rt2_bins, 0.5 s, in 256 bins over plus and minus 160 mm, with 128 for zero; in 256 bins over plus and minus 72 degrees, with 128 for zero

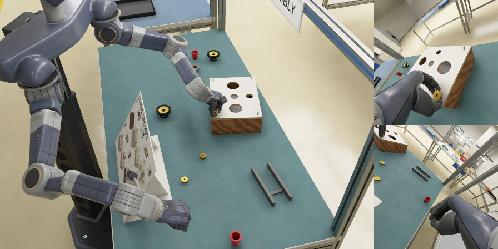R 589 -402 1062, 0 0 -100, 77 64 0, 0, tips 15 43 124, 24 50 125, 6 51 125, -10 41 60, -21 41 55. L 522 227 940, 0 0 -100, -22 -98 0, 18, tips 15 -31 124, 24 -64 125, 6 -63 126, -10 -43 55, -22 -42 51. Base. Camera 858 -915 2012, -28 67 -69, 94 34 -5

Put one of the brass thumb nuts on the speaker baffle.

0 128 128 128 128 128 128 255 128 128 128 128 128 128 128 128 128 128 128 128 128 128 128 128 128 126 128 128 53 247 128 128 128 128 128 128 128 128 128 128 128 128 128 128 128 128 128 128
